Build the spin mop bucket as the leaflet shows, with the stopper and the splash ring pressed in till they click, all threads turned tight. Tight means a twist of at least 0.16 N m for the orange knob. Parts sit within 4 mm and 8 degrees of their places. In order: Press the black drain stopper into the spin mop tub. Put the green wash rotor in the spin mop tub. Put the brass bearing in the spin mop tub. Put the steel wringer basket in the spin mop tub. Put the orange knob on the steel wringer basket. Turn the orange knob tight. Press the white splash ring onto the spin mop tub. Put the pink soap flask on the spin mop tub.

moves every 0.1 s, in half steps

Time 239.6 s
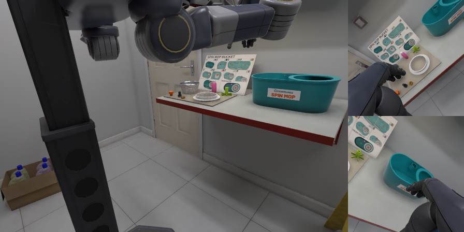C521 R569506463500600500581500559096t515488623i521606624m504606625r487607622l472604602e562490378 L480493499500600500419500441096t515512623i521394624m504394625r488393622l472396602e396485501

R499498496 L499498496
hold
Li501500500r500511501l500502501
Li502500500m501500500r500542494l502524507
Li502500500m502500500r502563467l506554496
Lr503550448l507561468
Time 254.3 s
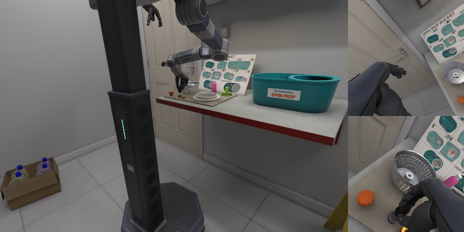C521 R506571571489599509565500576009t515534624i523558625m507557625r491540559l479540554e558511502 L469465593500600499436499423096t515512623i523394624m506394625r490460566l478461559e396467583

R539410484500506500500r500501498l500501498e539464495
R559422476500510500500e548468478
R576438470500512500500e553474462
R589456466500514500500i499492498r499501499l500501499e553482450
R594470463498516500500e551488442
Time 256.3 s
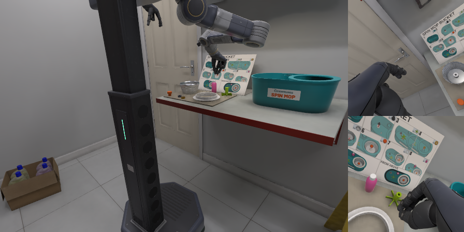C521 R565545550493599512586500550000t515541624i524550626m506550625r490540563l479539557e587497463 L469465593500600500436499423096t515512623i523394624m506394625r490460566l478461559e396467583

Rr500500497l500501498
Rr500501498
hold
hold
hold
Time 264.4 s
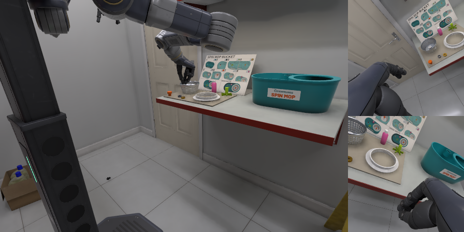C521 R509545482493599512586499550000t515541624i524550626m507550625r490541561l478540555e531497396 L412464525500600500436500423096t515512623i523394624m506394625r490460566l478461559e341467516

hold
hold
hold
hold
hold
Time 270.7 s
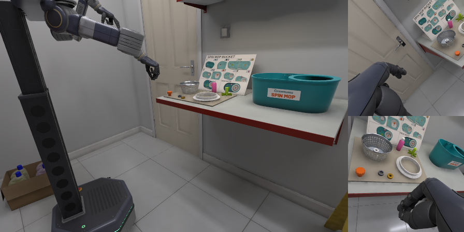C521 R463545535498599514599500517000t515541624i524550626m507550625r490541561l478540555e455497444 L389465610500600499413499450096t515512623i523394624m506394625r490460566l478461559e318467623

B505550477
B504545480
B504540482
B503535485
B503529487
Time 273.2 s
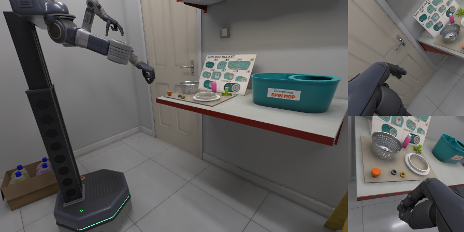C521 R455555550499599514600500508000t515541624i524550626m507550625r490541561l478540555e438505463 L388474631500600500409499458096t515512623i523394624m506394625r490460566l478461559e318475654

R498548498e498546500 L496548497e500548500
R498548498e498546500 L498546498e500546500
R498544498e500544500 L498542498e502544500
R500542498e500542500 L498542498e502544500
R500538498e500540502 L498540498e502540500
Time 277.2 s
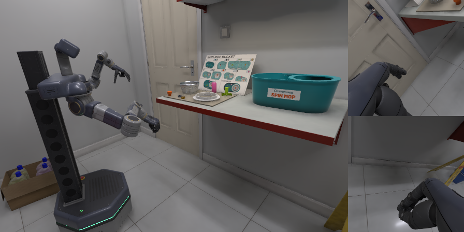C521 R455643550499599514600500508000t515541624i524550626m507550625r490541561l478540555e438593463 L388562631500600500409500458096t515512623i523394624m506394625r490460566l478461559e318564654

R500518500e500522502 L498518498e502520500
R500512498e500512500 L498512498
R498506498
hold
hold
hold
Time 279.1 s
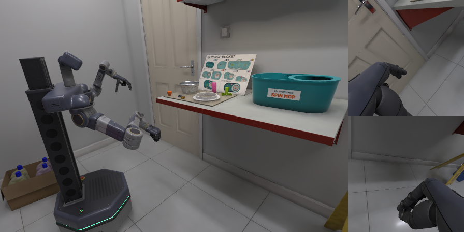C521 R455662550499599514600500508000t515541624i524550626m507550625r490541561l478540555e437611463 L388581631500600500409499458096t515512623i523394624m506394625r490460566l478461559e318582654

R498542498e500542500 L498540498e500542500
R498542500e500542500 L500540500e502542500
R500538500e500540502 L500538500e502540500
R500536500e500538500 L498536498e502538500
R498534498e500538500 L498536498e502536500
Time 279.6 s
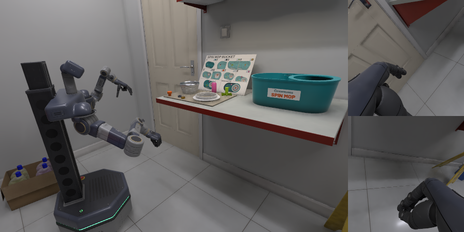C521 R455673550499599514600500508000t515541624i524550626m507550625r490541561l478540555e437622463 L388592631500600500409499458096t515512623i523394624m506394625r490460566l478461559e318593654

R498538498e500540500 L498540498e500540500
R500540498e500540500 L498538498e500540500
R500538500e500540500 L498536498e502538500
R498536500e500538502 L498536498e502538500
R498534500e502536500 L500534500e502536500
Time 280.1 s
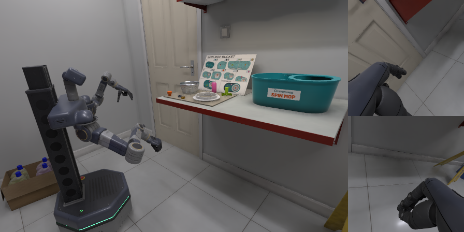C521 R455683550499599514600500508000t515541624i524550626m507550625r490541561l478540555e437633463 L387603631500600500409499458096t515512623i523394624m506394625r490460566l478461559e318604654

R500538500e502538500 L500536500e502538500
R500542500e500542500 L498542498e500542500
R498540498e500542500 L498540498e500542500
R498538498e500542500 L498538500e502540500
R500540500e500542500 L498540498e502542500
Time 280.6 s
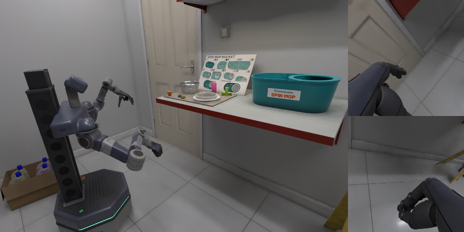C521 R455694550499599514600500508000t515541624i524550626m507550625r490541561l478540555e437644462 L387614631500600500409499458096t515512623i523394624m506394625r490460566l478461559e318615654

R500540500e500542500 L498540498e500542500
R500542500e500542500 L500542498e500542500
R498538498e500540500 L500540500e502540500
R498538498e500540500 L498538500e502540500
R500540500e500542500 L498538498e502540500
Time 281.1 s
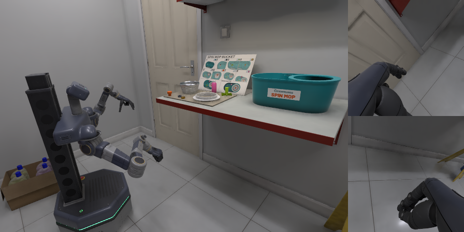C521 R455706550499599514600500508000t515541624i524550626m507550625r490541561l478540555e437655462 L387625631500600500409499458096t515512623i523394624m506394625r490460566l478461559e318626654

R500540500e500542500 L498538498e500540500
R500538500e500540500 L500540498e500540500
R500536498e500538500 L500536500e502538500
R500530500e502534500 L498530500e502532500
R498522500e504528501 L498520498e502524500
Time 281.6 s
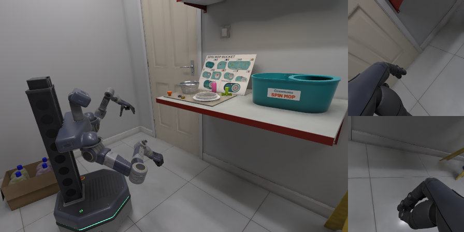C521 R455715550499599514600500508000t515541624i524550626m507550625r490541561l478540555e437666463 L388635631500600500409499458096t515512623i523394624m506394625r490460566l478461559e318636654

R498512500e502518500 L498512498e502514500
hold
hold
hold
hold
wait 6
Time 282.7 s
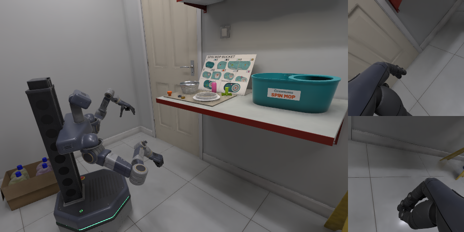C521 R455716550499599514600500508000t515541624i524550626m507550625r490541561l478540555e438668463 L387636631500600500409499458096t515512623i523394624m506394625r490460566l478461559e318638654

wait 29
Lm500501500
Li498500500m499515500
Li495500500m499547485
Li493500500m500555465
Li494500500m501540454
Lm502517465
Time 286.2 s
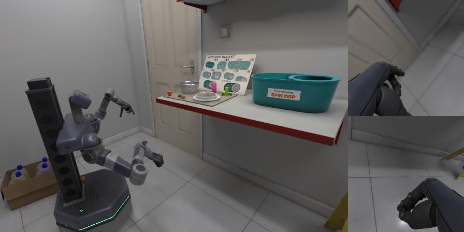C521 R455716550499599514600500508000t515541624i524550626m507550625r490541561l478540555e438668463 L387636631500600500409499458074t515512623i516394624m505452592r490460566l478461559e318638654

hold
hold
hold
hold
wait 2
L521512520504490501500t500495501i500506501e488486498
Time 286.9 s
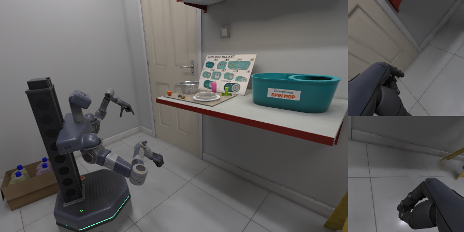C521 R455716550499599514600500508000t515541624i524550626m507550625r490541561l478540555e438668463 L388636631500600500409500458070t515512623i515397624m507457575r490460566l478461559e318638654

L546528542508480503500t500489501i500512501e477462494
L560540553509474506500t500487501i500511500e485446491
L566548556511470506500t500487500i500507499e518468499
L567558550511468506500t500488500i500509499
L564566541511468506500t500487500i500512500e568508505
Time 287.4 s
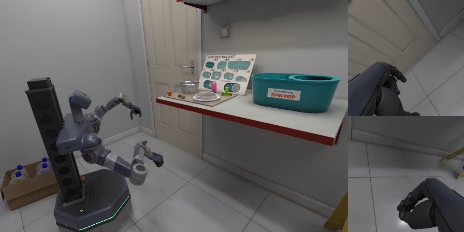C521 R455716550499599514600500508000t515541624i524550626m507550625r490541561l478540555e438668463 L404650646492599507424499435042t515492624i515415625m507457575r490460566l478461559e320630653

L557572532511468506500t500487500i500512500
L549576523511466508500t500489500i500511500e565500499
L538582515510466510500t500492500i500505500e561498496
L529586509509468510500t500499500i500504500e560514496
L517592505507468509500t500498500e556526495
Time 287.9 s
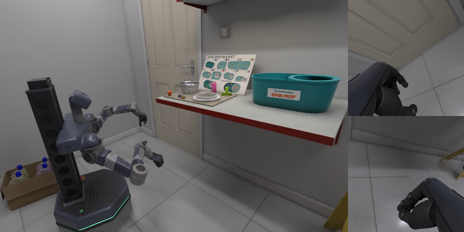C521 R455716550499599514600500508000t515541624i524550626m507550625r490541561l478540555e438668463 L415672651480597511447499415023t515480624i515427625m507457575r490460566l478461559e337632653

L508596501507468509500t500496499i500507499m500499499r500500499e554534493
L494598501509468510500t500499500i500501500m500499500r499500500e544538493
L482600501506468511500i500499500e534530494
L469598501504468511500e525522494
L461596502504470511500e517524497
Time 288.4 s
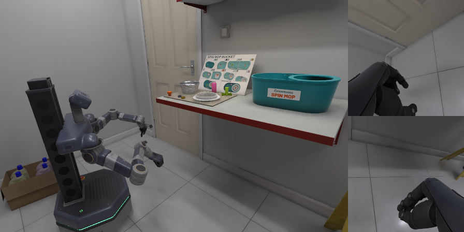C521 R455716550499599514600500508000t515541624i524550626m507550625r490541561l478540555e438668463 L410699651467594508475500403022t515479624i515428625m507456575r489460566l478461559e348640652

L453592502502472511500r501500500e513518496
L446588505500472510500e502528498
L440582506502474511500e492542501
L434582505500476510500e488548500
L430578504501476508500e475548502
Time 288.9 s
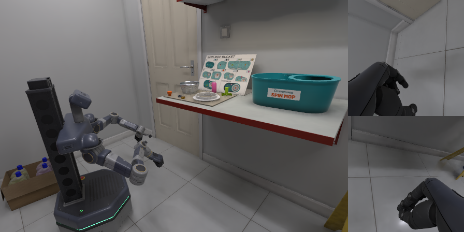C521 R455717550499599514600500508000t515541624i524550626m507550625r490541561l478540555e438668463 L394723653457590500500500400022t515479624i515428625m507456575r490460566l478461559e347649651

L426574504501476508500e471544501
L423570501499476508500e467542501
L421568501499478508500e464538500
L417564498498478510500
L416560494498478510500
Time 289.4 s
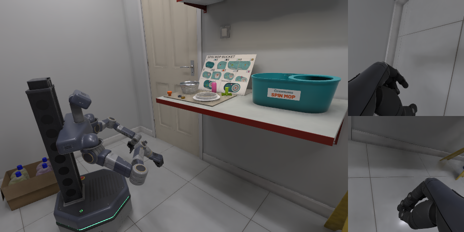C521 R455716550499599514600500508000t515541624i524550626m507550625r490541561l478540555e438668463 L372742652451586489522500402022t515479624i515428625m507456575r490460566l478461559e338660651

L414558491499478508500
L413556489499480508500e452530494
L412554483499480508500e455526492
L410552479497480508500e453528490
L411548475497480508500e448532485
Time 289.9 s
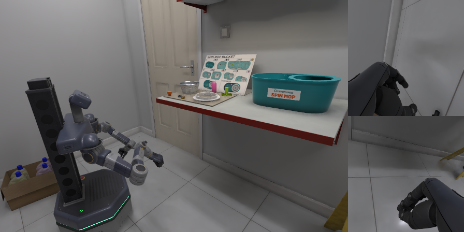C521 R455717550499599514600500508000t515541624i524550626m507550625r490541561l478540555e438668463 L347757647448582477540500408022t515479624i515428625m507456575r490460566l478461559e324669649

L412546471497480508500e443534480
L413544465497480508500
L414540459497480508500
L418536458497480506500
L424532457497482506500
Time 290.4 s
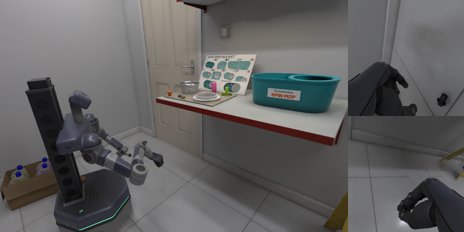C521 R455716550499599514600500508000t515541624i524550626m507550625r490541561l478540555e438668463 L324769636449578465557500418022t515479624i515428625m507456575r490460566l478461559e309677643

L439526463497486506500e470510485
L458518475497490504500
L478508486
L493502495500498500500
hold
hold
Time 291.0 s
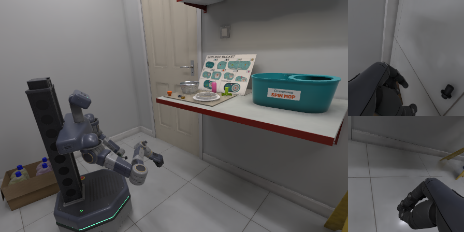C521 R455716550499599514600500508000t515541624i524550626m507550625r490541561l478540555e438668463 L316772631450577460562500422022t515479624i515428625m507456575r490460566l478461559e304679640

hold
hold
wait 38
L502516500497494504500t500497500i500502500
L504534503492488509500t501491499i501508499m500500498r500500499l501500499
L506544503490484510500t500496500i500503500m500500499r499500500l501500500
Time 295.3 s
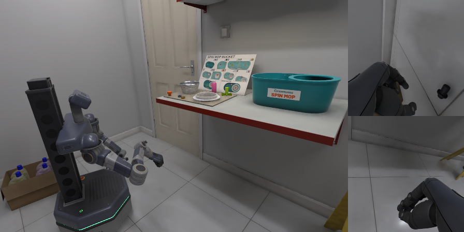C521 R455716550499599514600500508000t515541624i524550626m507550625r490541561l478540555e438668463 L317777632449573455567500425014t516474624i516432625m507456574r490460566l479461559e306682639

L506548503490484510500t500501500i500499500
L506548501490484510500m500500501
L504544501490484510500i499498500
L504536503493486507500
L502526502495490505500
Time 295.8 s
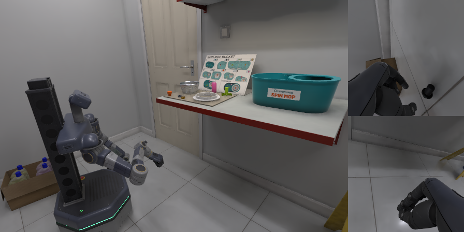C521 R455716550499599514600500508000t515541624i524550626m507550625r490541561l478540555e438668463 L318788632450564441577500436019t515477624i515430625m507456574r490460566l479461559e318693634

L500512500
L500504500
hold
hold
hold
L500498500
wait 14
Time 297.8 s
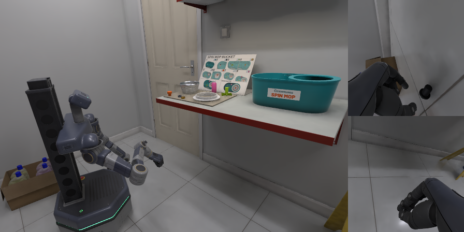C521 R455716550499599514600500508000t515541624i524550626m507550625r490541561l478540555e438668463 L318789632450563440577501436019t515477624i515430625m507456574r490460566l479461559e320694633

L494516499498498500500
L490532496
L490532496498498500500
L494528499
L496524499500500500500
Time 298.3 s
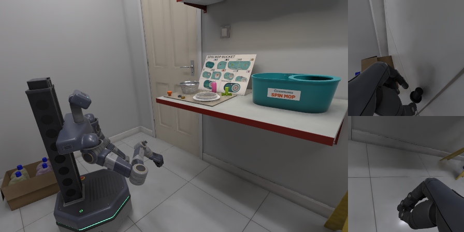C521 R455716550499599514600500508000t515541624i524550626m507550625r490541561l478540555e438668463 L316797631451562438578500438019t515477624i515430625m507456574r490460566l479461559e323698629

L498520498
L500520500500500500500
L500518500
L500510500
hold
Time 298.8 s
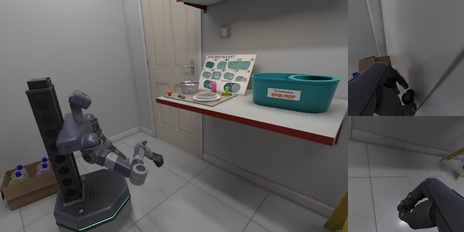C521 R455716550499599514600500508000t515541624i524550626m507550625r490541561l478540555e438668463 L316801631451562438578500438019t515477624i515430625m507456574r490460566l479461559e328701625

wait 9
Lt500495500i500504500
L500498500
Lt500495500i500504500
Lt499496500i500504500
Lt499496500i500504500
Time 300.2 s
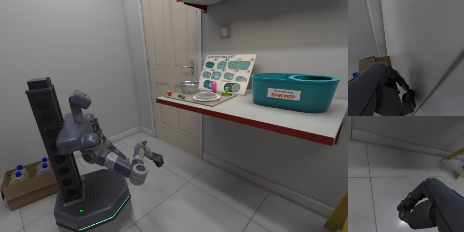C521 R455716550499599514600500508000t515541624i524550626m507550625r490541561l478540555e438668463 L316801631451562438578500438011t515471624i515434625m507456574r490460566l479461559e328701625

Lt500496500i501504500
Lt500496500i500504500
Lt500496500i500504500
Lt500499500i500501500
Lt501494498i501506498m500500499r500500499l500500499
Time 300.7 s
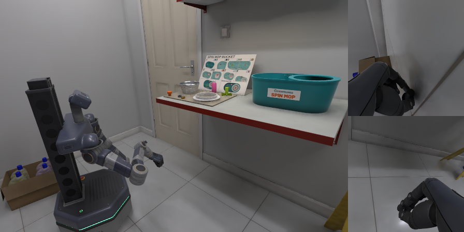C521 R455716550499599514600500508000t515541624i524550626m507550625r490541561l478540555e438668463 L316801631451562438578500438005t515467625i515438626m507456574r490460566l479461559e328701625

Lt501489496i502511496m500500497r500500497l500500497
Lt501486495i502513495
Li502512496m500500497r500500497l501499497
Li502513496m500500497r500500497
Lm500500497l501499498
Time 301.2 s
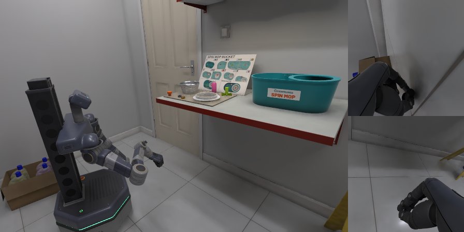C521 R455716550499599514600500508000t515541624i524550626m507550625r490541561l478540555e438668463 L316801631451562438578500438003t515466624i516439625m507456570r490460562l479460556e328701625

Lm500500497r500500497l500500498
hold
Lm500500497r500499497l500500498
hold
Lm500500497r500499498l500499498
hold
Lm500499498r500499499
hold
hold
Lr500499499l500499499
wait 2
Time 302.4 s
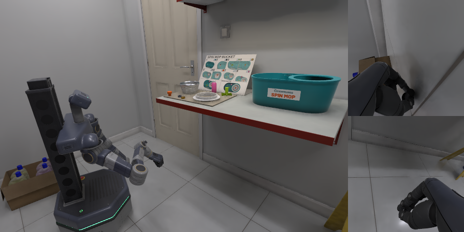C521 R455716550499599514600500508000t515541624i524550626m507550625r490541561l478540555e438668463 L316801631451562438578500438004t515466624i516439625m507455563r490458556l478458551e328701625

hold
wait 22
R500496500 L500496500e506494503
R500490500 L500490500e506488503
R500482498e500482500 L500482500e504484501
R498476498e500476500 L500476500e502478498
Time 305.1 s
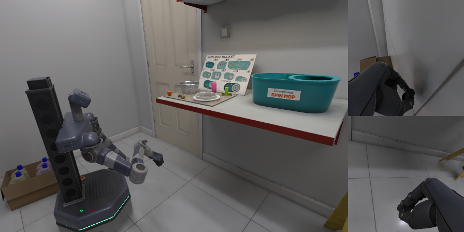C521 R455714550499599514600500508000t515541624i524550626m507550625r490541561l478540555e438666463 L316798631451562438578500438004t515466624i516439625m507455563r490458556l478458551e329699626

R498472500e500472500 L500470500e502472498
R500466500e500466500 L500466500e502466498
R500458500e500460500 L500460498e500462500
R500452500e500458500 L500452500e495456503
R498448500e502456500 L500446500e491452507
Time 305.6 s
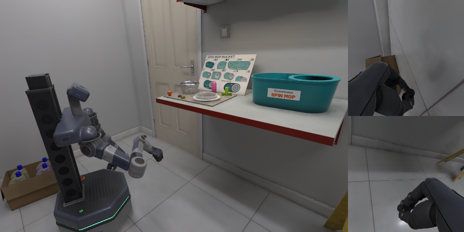C521 R455703550499599514600500508000t515541624i524550626m507550625r490541561l478540555e438656463 L317787631451562438578500438004t515466624i516439625m507455563r490458556l478458551e328689626

R498450498e502454500 L498448500e491454507
R500456498e500458500 L498456500e498458502
R500458500e500460500 L500458500e502460500
R500458500e500460500 L500458500e502460500
R500456500e500460500 L500458500e500460500
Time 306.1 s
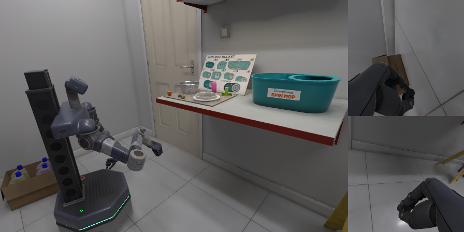C521 R455691550499599514600500508000t515541624i524550626m507550625r490541561l478540555e438644463 L316775631451562438578500438004t515466624i516439625m507455563r490458556l478458551e327677627

R500460498e500460500 L500460500e502462498
R498460500e500460500 L500460500e502460498
R498460500e500460500 L500460498e504460499
R498458500e500460500 L500458500e500460500
R500460498e500462500 L498458500e500460500
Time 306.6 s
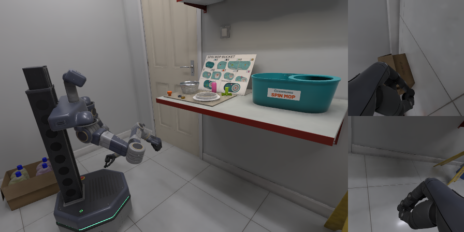C521 R455679550499599514600500508000t515541624i524550626m507550625r490541561l478540555e438633463 L317764631451562438578500438004t515466624i516439625m507455563r490458556l478458551e327666627

R500460498e500460500 L498460500e502460498
R500460500e500460500 L500460500e505462497
R500456500e500458500 L500456500e500460500
R498458500e500460500 L500456498e500458500
R498460498e500460500 L500460500e504460499
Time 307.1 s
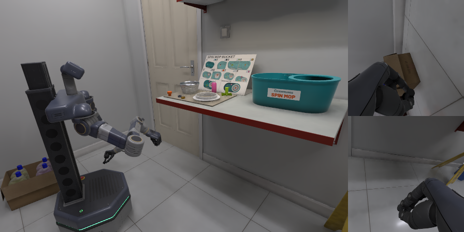C521 R455668550499599514600500508000t515541624i524550626m507550625r490541561l478540555e438622463 L317753631451562438578500438004t515466624i516439625m507455563r490458556l478458551e327654627

R498460498e500460500 L500460500e504462499
R500456500e500458500 L500456500e498458502
R500456500e500458502 L498456498e500458502
R500458500e500460500 L498460500e504460499
R498460498e500460500 L500460500e505462497
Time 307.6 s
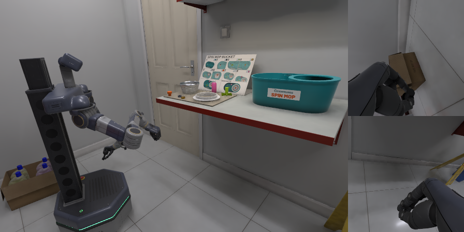C521 R455657550499599514600500508000t515541624i524550626m507550625r490541561l478540555e438611463 L316742631451562438578500438004t515466624i516439625m507455563r490458556l478458551e327643627

R498458498e500460500 L500456500e500460500
R498458500e500460500 L500458498e502460500
R500458500e500460500 L498458500e500460500
R500460500e500460500 L498460500e502460498
R498458498e500458500 L500458500e502460498
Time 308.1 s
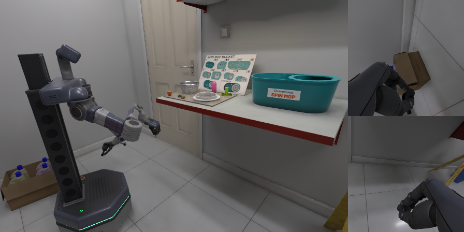C521 R455646550499599514600500508000t515541624i524550626m507550625r490541561l478540555e438600463 L316730631451562438578500438004t515466624i516439625m507455563r490458556l478458551e327632627

R498458498e500458500 L500458498e502460498
R500458498e500458500 L500458498e502458500
R500460500e500460500 L500458500e502460500
R498458500e500460502 L500456500e500460500
R498456500e500458500 L498456500e500458500
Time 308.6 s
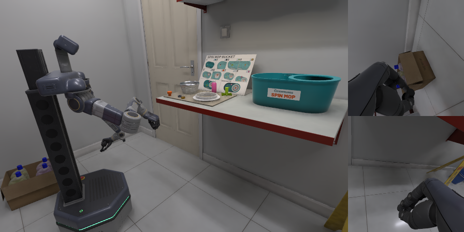C521 R455635550499599514600500508000t515541624i524550626m507550625r490541561l478540555e438588463 L317719631451562438578500438004t515466624i516439625m507455563r490458556l478458551e327621627

R498456498e500458500 L498458500e504458499
R498458498e500458500 L498458500e504460499
R498458498e500458500 L500458498e502460500
R500458500e500460500 L500458498e500460500
R500460500e500460502 L500458500e502460498
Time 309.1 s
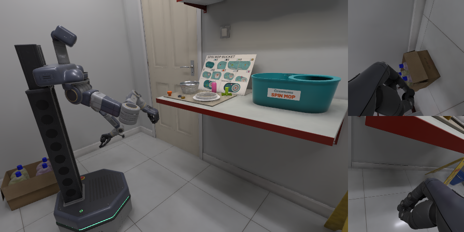C521 R455623550499599514600500508000t515541624i524550626m507550625r490541561l478540555e438577463 L317708631451562438578500438004t515466624i516439625m507455563r490458556l478458551e327609627

R498464500e500460500 L498464500e509462495
R498470498e498464500 L498470498e516466491
R500476498e498472500 L500476498e512474492
R500482498e500482500 L500482498e505484497
R498488500e500492500 L500490500e500492500
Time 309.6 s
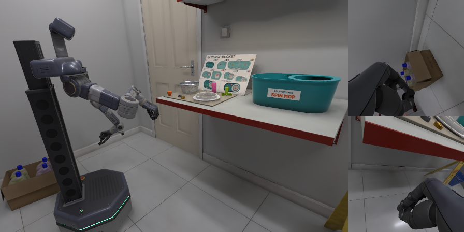C521 R456617550499599514600500508000t515541624i524550626m507550625r490541561l478540555e438568463 L317701631451562438578500438004t515466624i516439625m507455563r490458556l478458551e329601625

Le500496502
hold
R498498498
hold
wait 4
L498496498
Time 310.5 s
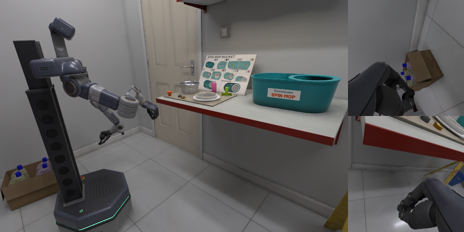C521 R455617550499599514600500508000t515541624i524550626m507550625r490541561l478540555e438568463 L317701631451562438578500438004t515466624i516439625m507455563r490458556l478458551e329601626

R498494500 L498492498
R498486500e500486500 L500486500e504488499
R498478498e500476500 L500478500e509478495
R500470498e500468500 L498470498e505470497
R500464498e500464500 L498464498e502464498
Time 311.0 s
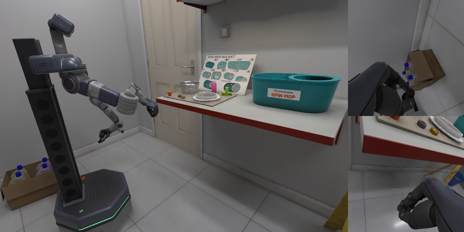C521 R455611550499599514600500508000t515541624i524550626m507550625r490541561l478540555e438564463 L317695631451562438578500438004t515466624i516439625m507455563r490458556l478458551e329596626

R498454500e500458500 L498454500e498458502
R498448500e502454500 L500448500e493454505
R498448498e502454500 L500448500e491454507
R498454498e500458500 L498454500e497458504
R500456498e500460502 L498456500e500458502
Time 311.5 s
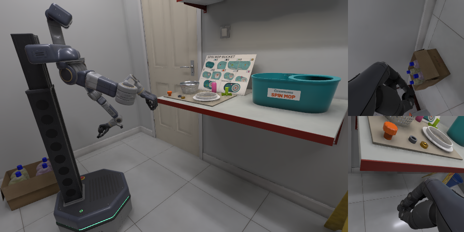C521 R455598550499599514600500508000t515541624i524550626m507550625r490541561l478540555e438552463 L316683631451562438578500438004t515466624i516439625m507455563r490458556l478458551e327584627

R500456500e500460502 L500456498t502488496r500499500e500458502
R498460500e500460502 L500458500e502460498
R498460498e500458500 L498458500e502460498
R498456498e500458500 L498456498e500458500
R498458498e500458500 L498458498e502460498
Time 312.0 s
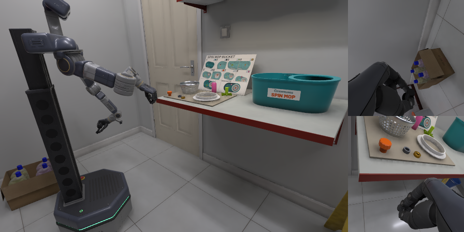C521 R455587550499599514600500508000t515541624i524550626m507550625r490541561l478540555e438540463 L317671631451562438578500438004t515466624i516440625m507455563r490457556l478458551e326573627

R498458500e500458502 L498458500e504458499
R500458500e500458502 L500458500e506458499
R500456498e500458500 L500456500e502458500
R498458498e500460500 L498458498e502460498
R498456498e500458500 L498456498e502458500
